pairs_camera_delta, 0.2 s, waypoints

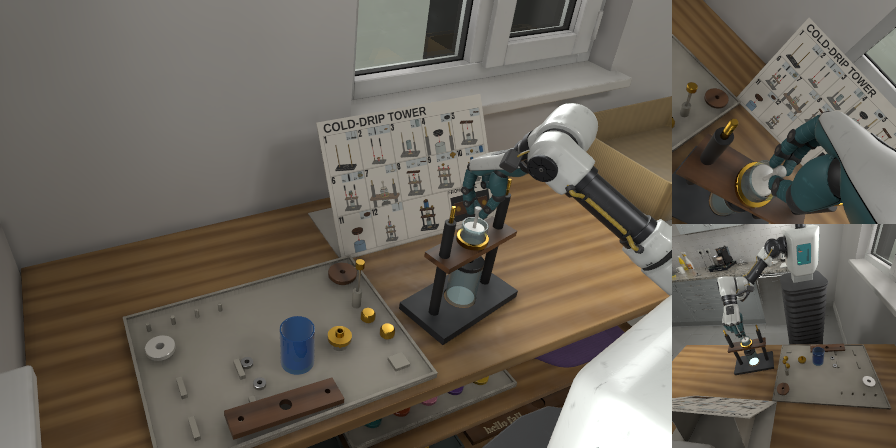R 256 -27 1042, -7 80 59, -62 -50 61, 6, tips 16 36 124, 24 57 125, 7 57 125, -10 42 56, -22 42 51. Base. Camera 825, 4 -80 -60

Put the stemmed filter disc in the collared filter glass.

position x=+0 y=+5 z=+4 grip=-6 thumb thumb_x=+1 thumb_y=+10 thumb_z=-3 index index_x=-1 index_y=-4 index_z=-1 middle middle_x=+0 middle_y=-4 middle_z=-2 ring ring_x=+0 ring_y=+0 ring_z=+1 little little_x=+1 little_y=+0 little_z=+0 | base forward=+0 left=+0 turn_left=+0.0
